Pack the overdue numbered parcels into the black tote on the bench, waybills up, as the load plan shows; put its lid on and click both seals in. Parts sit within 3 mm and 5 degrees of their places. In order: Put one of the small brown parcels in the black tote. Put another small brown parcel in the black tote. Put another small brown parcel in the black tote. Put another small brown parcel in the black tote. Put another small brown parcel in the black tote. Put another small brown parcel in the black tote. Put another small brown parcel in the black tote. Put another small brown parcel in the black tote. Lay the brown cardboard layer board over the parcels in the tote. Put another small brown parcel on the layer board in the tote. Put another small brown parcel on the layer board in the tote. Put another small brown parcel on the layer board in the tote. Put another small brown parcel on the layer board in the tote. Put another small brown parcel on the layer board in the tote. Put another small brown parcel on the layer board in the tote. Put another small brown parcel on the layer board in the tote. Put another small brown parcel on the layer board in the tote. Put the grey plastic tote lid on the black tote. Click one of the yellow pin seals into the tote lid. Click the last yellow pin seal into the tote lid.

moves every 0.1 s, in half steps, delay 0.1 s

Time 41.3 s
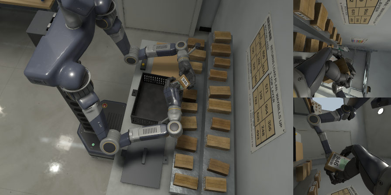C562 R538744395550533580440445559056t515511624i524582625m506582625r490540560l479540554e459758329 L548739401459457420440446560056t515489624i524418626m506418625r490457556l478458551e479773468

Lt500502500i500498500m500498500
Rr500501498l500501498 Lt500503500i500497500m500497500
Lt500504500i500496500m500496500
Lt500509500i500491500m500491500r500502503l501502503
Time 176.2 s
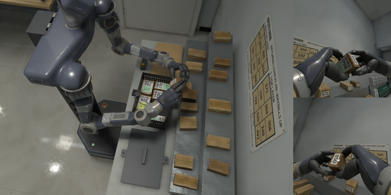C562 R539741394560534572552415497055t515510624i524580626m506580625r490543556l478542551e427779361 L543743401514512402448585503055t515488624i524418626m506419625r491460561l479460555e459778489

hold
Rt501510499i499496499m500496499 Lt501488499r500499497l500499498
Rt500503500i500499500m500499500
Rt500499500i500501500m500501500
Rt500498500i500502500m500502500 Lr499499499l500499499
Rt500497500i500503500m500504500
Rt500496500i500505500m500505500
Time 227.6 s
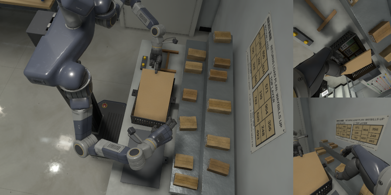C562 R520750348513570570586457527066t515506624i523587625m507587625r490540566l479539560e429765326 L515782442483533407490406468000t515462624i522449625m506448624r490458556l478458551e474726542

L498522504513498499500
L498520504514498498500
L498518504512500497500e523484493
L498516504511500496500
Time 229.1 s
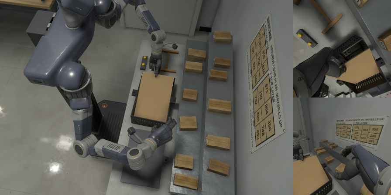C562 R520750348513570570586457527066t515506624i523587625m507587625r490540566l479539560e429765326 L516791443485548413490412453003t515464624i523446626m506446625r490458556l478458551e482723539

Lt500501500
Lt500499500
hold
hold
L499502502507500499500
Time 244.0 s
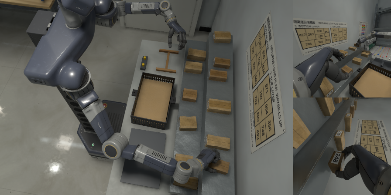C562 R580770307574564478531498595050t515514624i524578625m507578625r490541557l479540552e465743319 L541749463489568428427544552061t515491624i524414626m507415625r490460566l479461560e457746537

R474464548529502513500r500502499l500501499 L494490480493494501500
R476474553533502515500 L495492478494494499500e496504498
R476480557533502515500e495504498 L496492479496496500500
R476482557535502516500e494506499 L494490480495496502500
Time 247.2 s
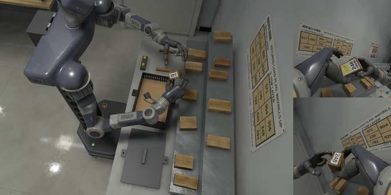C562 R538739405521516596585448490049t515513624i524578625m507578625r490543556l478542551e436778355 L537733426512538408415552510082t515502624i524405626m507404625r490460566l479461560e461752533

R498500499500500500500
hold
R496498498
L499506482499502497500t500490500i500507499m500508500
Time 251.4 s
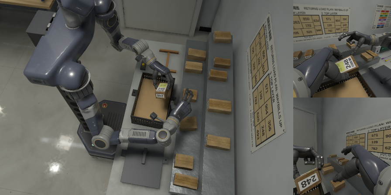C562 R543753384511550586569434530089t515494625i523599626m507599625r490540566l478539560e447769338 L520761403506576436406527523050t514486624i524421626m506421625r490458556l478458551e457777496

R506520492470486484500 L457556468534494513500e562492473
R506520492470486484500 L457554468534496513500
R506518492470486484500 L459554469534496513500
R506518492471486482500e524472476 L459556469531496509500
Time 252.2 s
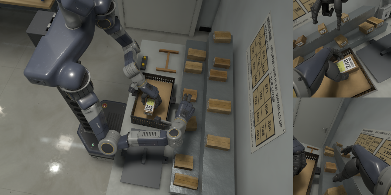C562 R546764378512580558543443570089t515494625i523599626m507599625r490540566l478539560e458759328 L505789391494596474403500523050t514486624i524421626m506421625r490458556l478458551e477774482

R505520494470486484500 L494564495
R505520494472486485500 L496528498
R505520494472486483500 L497504501
R505520494471488482500
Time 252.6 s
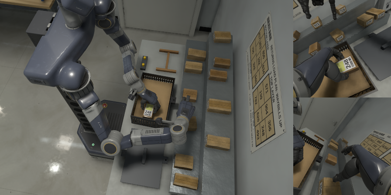C562 R548769376517590541528456585089t515494625i523599626m507599625r490540566l478539560e461755326 L504800389494597475403499523050t514486624i524421626m506421625r490458556l478458551e472776483

R505520494470488484500
R502522495470486484500
R503522493470486484500
R503520493471486482500e507486490
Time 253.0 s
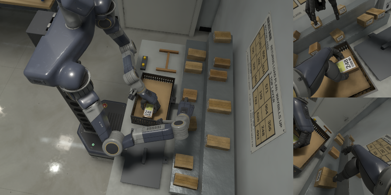C562 R550774373525594523514473595089t515494625i523599626m507599625r490540566l478539560e463752325 L504800390494597475403499523050t514486624i524421626m506421625r490458556l478458551e472776483

R505522494472488483500
R508528493473488486500
R513534495477490488500
R518540495483492490500
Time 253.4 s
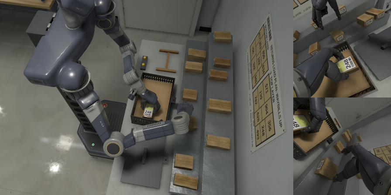C562 R552780371535593506503492600089t515494625i523599626m507599625r490540566l478539560e465750324 L504799389494597475403499523050t514486624i524421626m506421625r490458556l478458551e472776483

R515536496489496495500
R510522498495498498500
R504508500
R499502502
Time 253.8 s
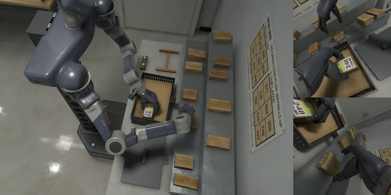C562 R556787369538592501499500600089t515494625i523599626m507599625r490540566l478539560e466750325 L504799390494597475403499523050t514486624i524421626m506421625r490458556l478458551e472776483

R497498501498500499500
hold
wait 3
L498498504
L500498504
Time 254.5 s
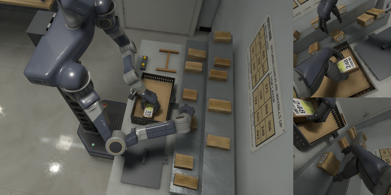C562 R556787369539592500499500600089t515494625i523599626m507599625r490540566l478539560e466750325 L504799390494597475403499523050t514486624i524421626m506421625r490458556l478458551e472776483

hold
hold
L497502497500498500500t502486498i500507499r500499500
L497506492498496499500t502485498
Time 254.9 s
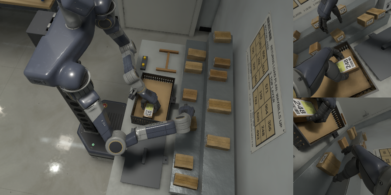C562 R556787369539592500499500600089t515494625i523599626m507599625r490540566l478539560e466750325 L505799390494597475403499523050t514486624i524421626m506421625r490458556l478458551e472776483

L498512495m500506499
L496518498
L497516501
L498512504t501485498
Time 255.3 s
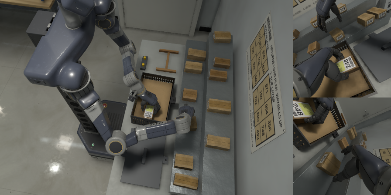C562 R556787369539592500499500600089t515494625i523599626m507599625r490540566l478539560e466750325 L504802388494597474402500521050t515486624i524421625m506421625r490457556l478458551e471776482

hold
hold
hold
hold
hold
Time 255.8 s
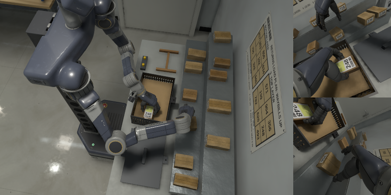C562 R556787369539592500499500600089t515494625i523599626m507599625r490540566l478539560e466750325 L504804389495596474402500521050t515486624i524421625m507421625r490457556l478458551e469777483

R498498504
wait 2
R499500502
hold
R499504502 Lt501489499i499505500m499505500
R505526502501502498500 Lt500496500i500502500m500502500
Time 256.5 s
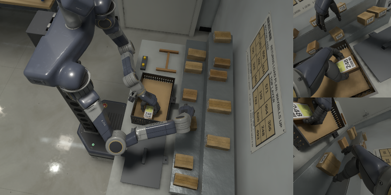C562 R556787370539592500499500600089t515494625i523599626m507599625r490540566l478539560e466750326 L504804389495596474402500521050t515486624i524421625m507421625r490457556l478458551e469777483

R510550502 Lt500501500i500499500m500499500
R510554502500502500500e503510512 Lt500502500i500498500m500498500
R508546501e504504511 Lt500503500i500497500m500497500
R504530502 Lt500504500i500496500m500496500
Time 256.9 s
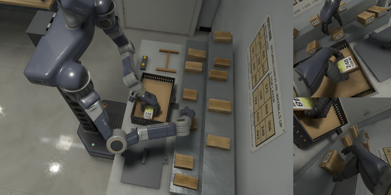C562 R558797370539592500501500600089t515494625i523599626m507599625r490540566l478539560e467753328 L504804389494597474402500521054t515488624i524419626m506419625r490457556l478458551e469777483

R501516503 Lm500497500
R499508502 Lr500501502l500501502
R499504502 Lr500503504l500501503
Lr500502507l501503504
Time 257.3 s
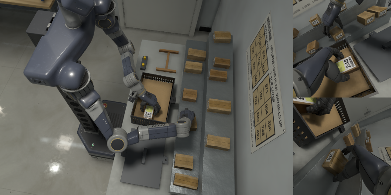C562 R559801370539592500501500600089t515494625i523599626m507599625r490540566l478539560e467753329 L504804389494597474402500521060t515491625i524416626m506416625r490458557l478459552e469776483

Ll501501505
Lt500499500r500500504
Ll500500503
Rt500503500i500497500m500496500 Lr500500502
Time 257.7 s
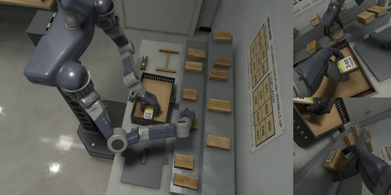C562 R559801370539592500501500600089t515494625i523599626m507599625r490540566l478539560e467753329 L504804389494597474402500521060t515491624i524416626m506416625r490459564l479460557e469776483

Rt500511500i500489500m500488500 Ll500500502
Rm500488500
Rt500510499i501490499m500490500 Lr500500501
Rt500499500i500502500m499500500
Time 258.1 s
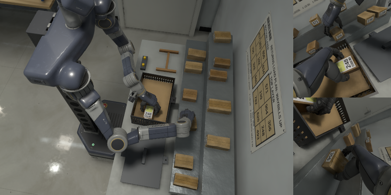C562 R559801370539592500501500600072t515502625i523589626m507589625r490540566l478539560e467753329 L504804389494597474402500521060t515491625i524416626m506416625r490459565l478461559e469776483

Rt500506501i500501500m500498500r500501499l501500498
R497498501t500513501i499498500m500496499r500500497
Rt500514500i500495500m500494499l501500497
Rt500514500i500493500m500491499r500500497
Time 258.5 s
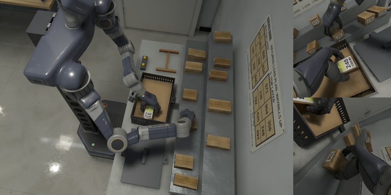C562 R559801370539592500501500600071t515504625i523590625m507589625r490540564l479539558e467753329 L504804389494597474402500521060t515491625i524416626m506416625r490459566l478461559e469776483

Rm500490499r500500497l501500497
Rt500513500i500492500r500500497
Rr500500497l500500498
Ri499493500r500500497l500500498
R497496501 L497498501
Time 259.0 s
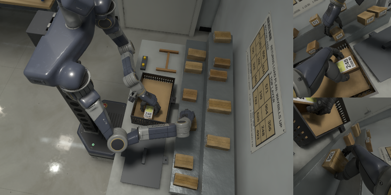C562 R559801370539592500501500600069t515504625i524589625m507589625r491540560l479539555e467753329 L504804389494597474402500521060t515491625i524416626m506416625r490459566l478461559e469776483

R497484501r500501498l500501498 L497486501
R494466504502500501500 L499470502
R484444506505502502500 L501452507
R478434510511502505500t500514500r499501499l500501499 L503438512e538488493
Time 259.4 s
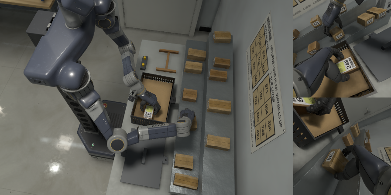C562 R558797370539592500501500600069t515504625i523589625m507588625r491541557l479540552e467753329 L504801389494596474402500521060t515491625i524416626m506416625r490459566l478461559e471776482

R481440513519504506500 L510432517497496503500
R487456514525504509500 L515436520491494505500
R492476512516502507500r500502499l500501499 L509462515492496503500
L503488508497498501500
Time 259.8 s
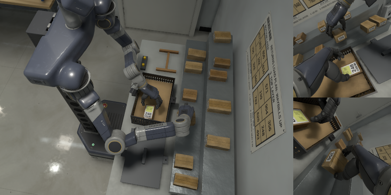C562 R554786372535593511504487599069t515504625i523589625m507588625r490541557l478541551e465753327 L506787392493595471402499519060t515491625i524416626m506416625r490459566l478461559e476774481

L499498502
hold
hold
hold
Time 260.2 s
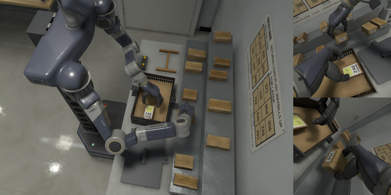C562 R554785373533593513504484599069t515504625i523589625m507588625r490543556l478542551e466752327 L507786392493595470402498518060t515491625i524416626m506416625r490459566l478461559e477774482

R497488507515504505500 L512484512487492505500t500509500i499491500m500491500
R495478515528508510500e500504504 L526468525476484509500t500517500i499483500m500483500
R495476520534508513500e501504507 L532466532473482512500t500519499i499484500m500480500
R495476520536506514500 L534472531472482514500
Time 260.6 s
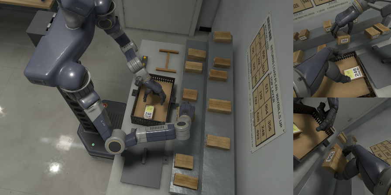C562 R554782376529592525509471595069t515504625i523589625m507588625r490543556l478542551e465753328 L511781395491591459401495511086t515503625i523402626m507403626r490459566l478461559e473775484

R495476520536506514500 L535474529472480514500i500495499
R496478518536508514500 L535474529473480512500
R494478517536508514500 L533476530473480512500t500501500
R494478519534506513500 L533476530470480513500
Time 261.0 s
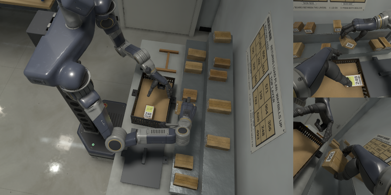C562 R553777380521585548518448584069t515504625i523588625m507588625r490543556l478542551e465756330 L519775400490579439401486498096t515511623i523396625m507394625r490459566l478461559e464777486

R496476518534506513500 L533474530470482513500
R496478518536506514500 L535474529472482514500
R494480519536508514500 L533476528472480514500
R493480521534508513500 L533476528473480512500
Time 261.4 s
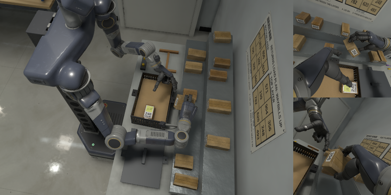C562 R552772385516572568528431566069t515504625i523588625m507588625r490543556l478542551e464759334 L527769406493563422404475488096t515512623i523396625m507394625r490459566l478461559e458779485

R494478519534506513500e491516516 L531476529473480512500e496500505
R494478519534506513500e491516516 L532476527470480513500
R495480520536508514500e487520520 L533476528470480513500
R495478520536508514500 L533476528472480514500
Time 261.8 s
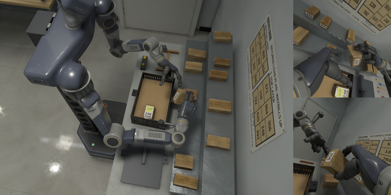C562 R551767389513554583539420545069t515504625i523588625m507588625r490543556l478542551e461764338 L535763411501544410409462481096t515512623i523396625m507394625r490459566l478461559e456779485

R493480521534506513500 L533476528473480512500
R493480521534506513500 L532476525473482512500
R493480521536508514500 L531476525472482514500
R493480521536508514500 L529476524473482512500
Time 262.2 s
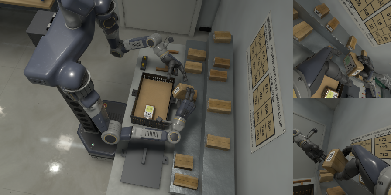C562 R550762394514531594550416521069t515504625i523588625m507588625r490543556l478542551e457769344 L543757417511525404417449478096t515512623i523396625m507394625r490459566l478461559e456779486

R493482521534506513500 L517486516483488508500
R494484519530506511500
R494488513519504506500
R496494505508502501500
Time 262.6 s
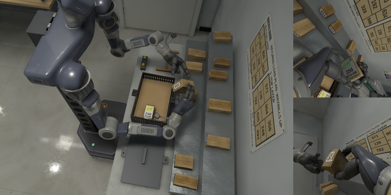C562 R549758399516510598558419499069t515504625i523588625m507588625r490543556l478542551e452773351 L546755420517515403421443477096t515512623i523396625m507394625r490459566l478461559e457779486

hold
hold
R497498501500500500500
hold
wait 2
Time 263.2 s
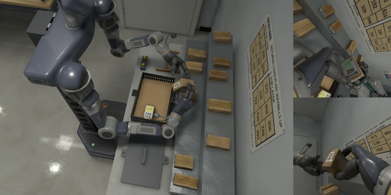C562 R549757399517508598559419497069t515504625i523588625m507588625r490543556l478542551e451774352 L546755420517516403421443477096t515512623i523396625m507394625r490459566l478461559e457779486

L496498498
R496498498
hold
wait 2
Rt500513500i500495501m500492500 L503502475498504499500
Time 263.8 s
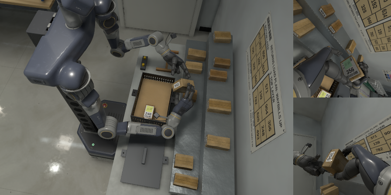C562 R549757399517508598559419497069t515504625i523588625m507588625r490543556l478542551e451774352 L546755419517516403421443477096t515512623i523396625m507394625r490459566l478461559e457779486

L509506451498506499500
Rm500493499 L508506449
Rt500512500 L504504462
R497498501i500496500 L501502478
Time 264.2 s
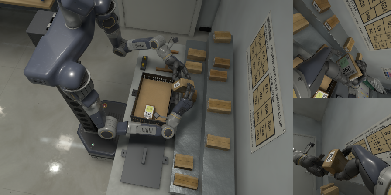C562 R549757399517508598559419497070t515504625i524588626m507588626r490543556l478542551e451774352 L548756411514515402420443480096t515512623i523396625m507394625r490459566l478461559e461778487

L499500488
hold
hold
hold
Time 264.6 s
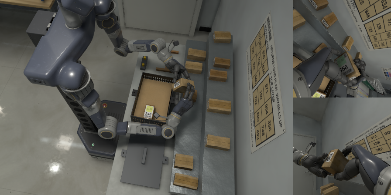C562 R549757399517508598559419497070t514503625i524588626m507588625r490543556l478542551e451774352 L548756408514515402420443480096t515512623i523395625m507394625r490459566l478461559e463778487

Lt500490501i500501500m500508500
Lt500489501m500512500
Lt500496501m500499500
Rt502512500m499494500 Lt501492503i500503501m500498500r500500499
Lt501488505i500505502m500501501r500500497l501500498
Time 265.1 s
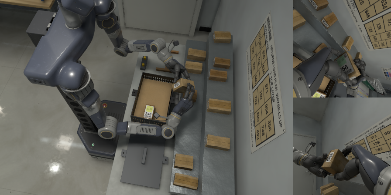C562 R549757398517508598559419497070t514503625i524588626m507588625r490543556l478542551e451774352 L548756408514515402420443480096t515511622i523396625m507398625r490459566l478461559e463778487

Lt501490503i500504501m500502500
Lr500500497l501500497
Lt500492502i500506502m500502500r500500497
Lt500490503m500503501r500500497l500500498
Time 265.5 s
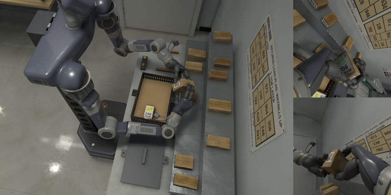C562 R549757399517508598559419497070t514503624i524588626m506588625r490543556l478542551e451774352 L548756408514515402420443480096t515509623i523396625m507397625r490459563l479460557e463778487

Lt500489503i500507502m500504501r500500497l500500498
hold
Rt501506501i500498500m500497500 Lt499490502i500507502m500504500r500499497l500499498
Rt499500500i499500500m499500500
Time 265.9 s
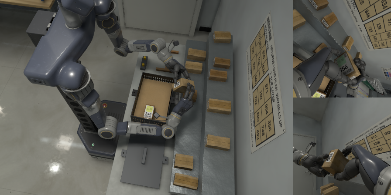C562 R549757399517508598559419497070t514503624i524588626m506588625r490543556l478542551e451774352 L548756408514515402420443480094t515506625i523397625m507398626r490459559l479460554e463778487

Rt500499500i500502500m500502500 Li500507502l500499498
Rt500498500i500503500m500503500 Lt500491502r499499498l500499498
Rt501497500i500504500m500504500
Rt501493500i500508500m500509500r500499502l500499501
Rt501493500i500508500m500509500r500497503l501498505
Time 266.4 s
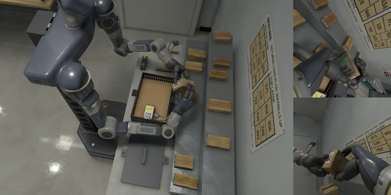C562 R549757399517508598559419497077t514499624i523591626m506591625r490543556l478542551e451774352 L548756408514515402420443480094t514506625i524397625m507398626r490458557l478459552e463778487

Rt501496500r500498506l500499504
Rr500499504l501498504 Lt502491502r500499499
Rt500501500m501500500l500499504
R497500488r500500502l501499504
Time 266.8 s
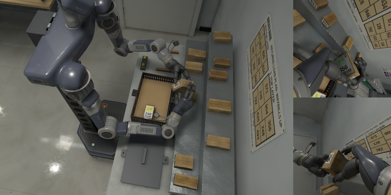C562 R549757399517508598559419497091t515493624i523599626m506600625r490540561l478540555e451774352 L548756408514515402420443480094t514506625i524397625m507398626r490458556l478459551e463778487

R498502466r500500502
R499502443r500500502 L499498502
R499504425r500500502l500500501e512484468 L498498504
R499500419494500504500r500500502 L496500505502506495500
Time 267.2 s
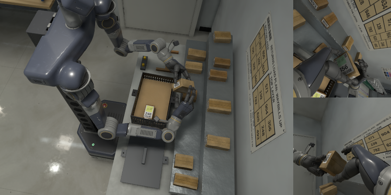C562 R549758392517508598559419497091t515494624i523599626m507600625r490540563l479539559e452773350 L548756408514515402420443480093t515506625i524397625m507398626r490457556l478459551e463778487

R497492424484504511500r500500502 L489504500507518485500
R494484434476506515500 L486508496509526480500
R495482438472506518500 L489510495510528478500
R491482441471506520500 L489510495509528475500e508496517
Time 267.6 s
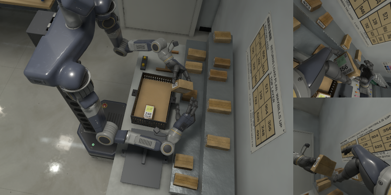C562 R549757375518519596564423503091t515494624i523599626m507600625r490540566l479539560e451770342 L546758408504518402414451487093t515506625i524397625m507398626r490457556l478459551e462778487

R484482442470506517500 L489510495509526475500
R466482448470506517500e473482457 L487508494510526478500
R444482453472506518500e457488463 L486508492510528478500
R427482457472506518500e449496473 L486508492511528476500
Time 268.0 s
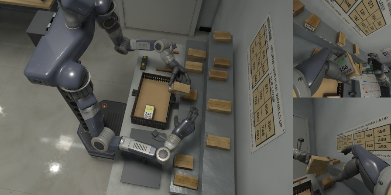C562 R546754362518543589575435516091t515494624i523599626m507600625r490540566l479539560e447767333 L544760406488526404406467503093t515506625i524397625m507398626r490457556l478459551e464777490

R415484460472506518500e445498480 L488510492511528476500t502492502i499507502m500504501
R410484462472506518500e445496482 L487510494510526478500
R409484464472504518500e449492482 L487508494510526478500
R429488473479502513500e463490484 L488508492510528478500
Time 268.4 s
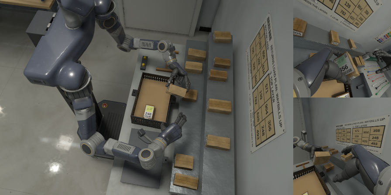C562 R528752352516563576584450524091t515494624i523599626m507600625r490540566l479539560e434766329 L541763405474537411404483521094t515507625i523397625m506398626r490457556l478459551e468775493

R466492487490500507500e484494491 L486508492511528476500
L486510492510528478500
L488510492510526478500
L488508492510526478500
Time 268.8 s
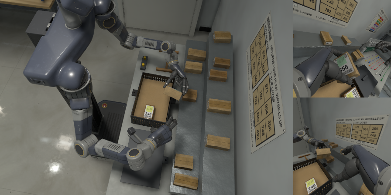C562 R519751347512571570587459527091t515494624i523599626m507600625r490540566l479539560e429765327 L538766403463549421409496540094t516507625i523397625m506399626r490457556l478459551e474772496

R497498503 L484508491510528478500
L484508491511528476500
L484508491511526476500t500491502
L484508491510526478500
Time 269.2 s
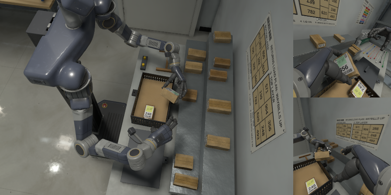C562 R519750348512571570587458527091t515494624i523599626m507600625r490540566l479539560e430765327 L535769401458562434419507559094t516507625i523397625m506399626r490457556l478459551e480769497

L486508492510528478500
L486508492510528478500
L484510493510526478500
L484508493510526478500
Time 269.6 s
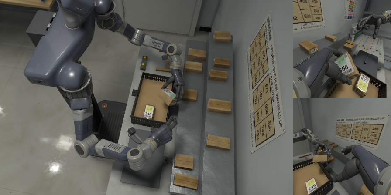C562 R519750348512570570587458527091t515494624i523599626m507600625r490540566l479539560e430765327 L532771399457574449435514575093t515507625i523397625m506399626r490457556l478459551e486766497

L484508491510528478500e529478498
L484508491510528478500e529478498
L483508490510528478500e527480494
L482510492510526478500e526482492
